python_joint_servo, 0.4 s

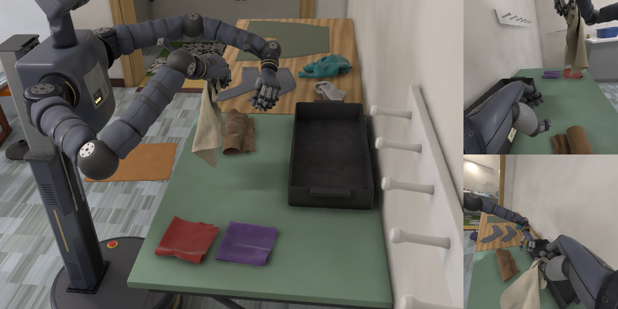R joints 84 46 -58 105 104 -58 17, 508 -53 402, -11 50 -86, 66 68 31, 0, tips 11 52 119, 23 54 125, 3 58 125, -12 51 122, -27 53 109. L joints 93 37 -119 49 -9 76 113, 599 211 188, -38 -42 -83, -44 87 -24, 37, tips 14 -21 125, 21 -73 126, 4 -73 126, -13 -74 122, -27 -75 109. Torso joints 703. Base. Camera 801 -1345 1019, -16 82 -55, 99 15 -6
right.servo_j([1.460, 0.808, -1.013, 1.835, 1.811, -1.020, 0.294])
right.gripper.move(0.000)
right.move_thumb(0.011, 0.052, 0.119)
right.move_index(0.023, 0.054, 0.125)
right.move_middle(0.003, 0.058, 0.125)
right.move_ring(-0.012, 0.051, 0.122)
right.move_little(-0.027, 0.053, 0.109)
left.servo_j([1.623, 0.650, -2.069, 0.862, -0.152, 1.326, 1.979])
left.gripper.move(0.037)
left.move_thumb(0.014, -0.021, 0.125)
left.move_index(0.021, -0.073, 0.126)
left.move_middle(0.004, -0.073, 0.126)
left.move_ring(-0.013, -0.074, 0.122)
left.move_little(-0.027, -0.075, 0.109)
torso.move(0.703)
base.move(0.000, 0.000, 0.000)

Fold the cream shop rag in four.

right.servo_j([1.439, 0.734, -0.973, 1.711, 1.976, -1.128, 0.000])
right.move_thumb(0.020, 0.075, 0.105)
right.move_index(0.019, 0.036, 0.116)
right.move_middle(0.004, 0.048, 0.120)
left.servo_j([1.623, 0.678, -2.079, 0.886, -0.088, 1.323, 2.164])
left.move_thumb(0.015, -0.021, 0.125)
torso.move(0.704)
